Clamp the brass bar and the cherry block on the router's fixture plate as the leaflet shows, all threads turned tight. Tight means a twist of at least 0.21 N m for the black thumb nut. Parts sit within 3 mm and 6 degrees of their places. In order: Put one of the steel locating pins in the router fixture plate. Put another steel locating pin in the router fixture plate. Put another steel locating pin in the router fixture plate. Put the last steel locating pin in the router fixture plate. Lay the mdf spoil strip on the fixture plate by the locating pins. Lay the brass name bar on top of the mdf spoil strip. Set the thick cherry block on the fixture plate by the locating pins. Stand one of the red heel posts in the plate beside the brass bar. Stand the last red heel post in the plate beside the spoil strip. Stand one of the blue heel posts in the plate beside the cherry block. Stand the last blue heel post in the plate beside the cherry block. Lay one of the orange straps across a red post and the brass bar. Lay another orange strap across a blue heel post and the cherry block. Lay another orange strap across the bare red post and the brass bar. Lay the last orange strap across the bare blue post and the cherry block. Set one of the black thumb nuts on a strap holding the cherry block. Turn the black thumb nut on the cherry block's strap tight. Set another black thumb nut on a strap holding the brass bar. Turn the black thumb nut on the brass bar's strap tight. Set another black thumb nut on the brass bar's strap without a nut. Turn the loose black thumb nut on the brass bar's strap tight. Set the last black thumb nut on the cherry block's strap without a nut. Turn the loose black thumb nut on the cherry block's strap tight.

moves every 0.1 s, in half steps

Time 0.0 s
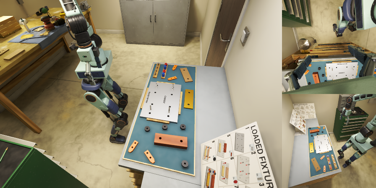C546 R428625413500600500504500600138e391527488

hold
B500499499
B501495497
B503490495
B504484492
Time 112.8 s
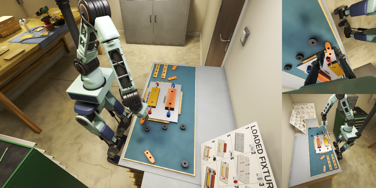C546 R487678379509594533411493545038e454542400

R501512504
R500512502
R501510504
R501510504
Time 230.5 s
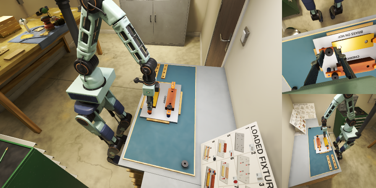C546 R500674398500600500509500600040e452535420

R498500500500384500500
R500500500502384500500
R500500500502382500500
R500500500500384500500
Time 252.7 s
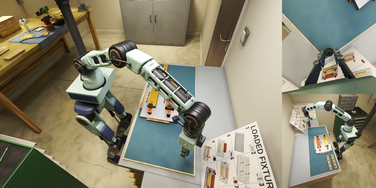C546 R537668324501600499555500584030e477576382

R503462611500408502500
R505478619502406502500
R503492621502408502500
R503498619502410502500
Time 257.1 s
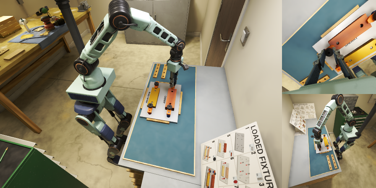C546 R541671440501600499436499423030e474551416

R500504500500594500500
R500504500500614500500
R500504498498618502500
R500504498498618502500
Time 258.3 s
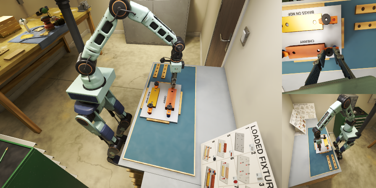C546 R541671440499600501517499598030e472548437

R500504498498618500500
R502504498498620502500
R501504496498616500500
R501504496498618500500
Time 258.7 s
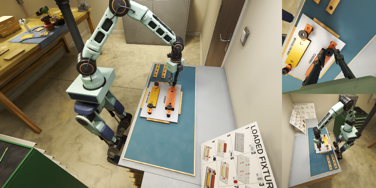C546 R541671440500600502587499549030e472549444

R501504496498618500500
R501504496498618500500
R501504496498618500500
R501504496498620502500
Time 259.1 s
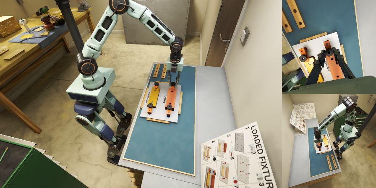C546 R541671441502600502593499463030e471550452

R501502496498608502500
R501502496498570500500
R501502496498526500500
hold
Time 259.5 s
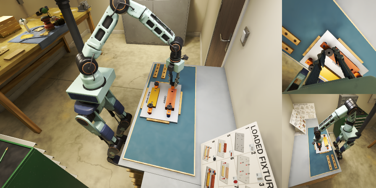C546 R541671441502600501570500428030e470551457

hold
R500500500500500500500
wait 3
R502502498500498500510
R501502496498488500500
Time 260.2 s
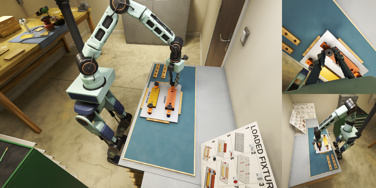C546 R541671440502600501570500428032e470551457

R501502496498450500500
R500500498500412500500
R500500500502392502500
R498500500500386502500
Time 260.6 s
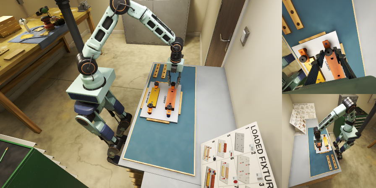C546 R541671440501600501598500478040e471550451

R500500500500384500500
R498500502502382500500
R500500500502382500500
R500500500502382500500
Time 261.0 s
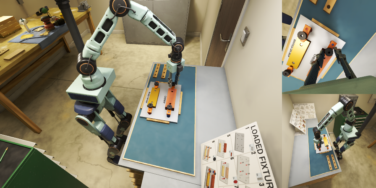C546 R541671440500600501579499562040e472549443

R500500500500384500500
R500500500500382500500
R500500502502382500500
R500500500502384500500
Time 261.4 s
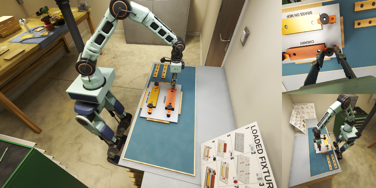C546 R541671440499600500501500600040e473549436

R500500500500384500500
R500500500500382500500
R500500500502384500500
R498500500502382500500
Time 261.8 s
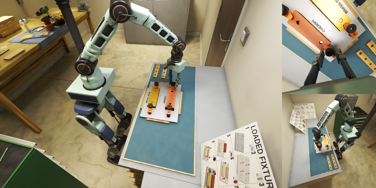C546 R541671440499600499423500564040e473549428

R498502500500384500500
R500502502500382500500
R500500500502384500500e501504471
R500498500502384500500
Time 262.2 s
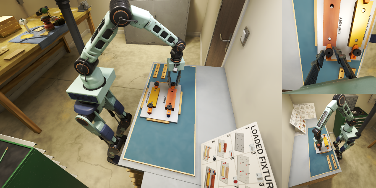C546 R541671440500600499402499481040e474550422

R498500500502382500500
R500502500502380500500
R500500500502384498500
R500498502502384498500
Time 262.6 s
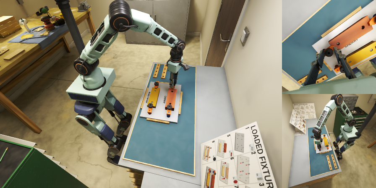C546 R541671440501600499453500412040e474552413

R500500500500384500500
R500500500500390500486
R500500500502434500500
R500500500502488500500
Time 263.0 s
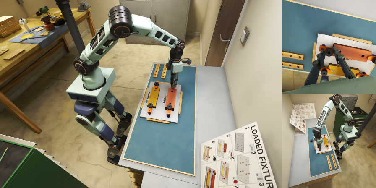C546 R541671440501600500524499403030e475555406

R500502500500548500500
R500502500498596500500
R500502500498612500495
R500502500498618500500
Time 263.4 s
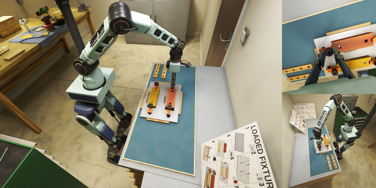C546 R541671440501600499467500406030e474552412

R500502500498618502500
R500502498498618502500
R500502498498616502500
R500502498498618502500
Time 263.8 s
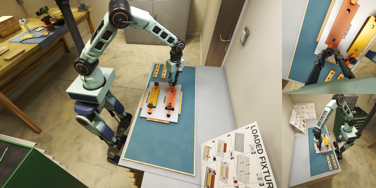C546 R541671440501600499406500467030e474550420

R500502498498614502500
R500502498499616504500
R500502498499616504500
R500502498498618502500
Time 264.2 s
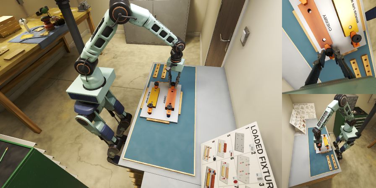C546 R541671440500600500414500551030e473549428

R500502498498618502500
R500502498498618502500
R500502498498616502500
R500502498498616502500
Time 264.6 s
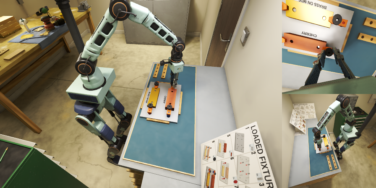C546 R541671440499600501485499599030e473548435

R500502498498616502500
R500502498498616502500
R500502498498616500500
R500502498498618500500
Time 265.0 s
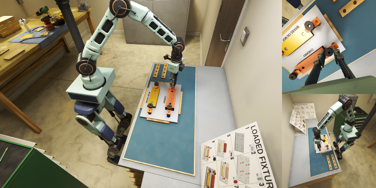C546 R541671440500600502567499575030e472549442

R500502498498618500500
R502502498498618500500
R502502498498616502500
R501502496498614502500
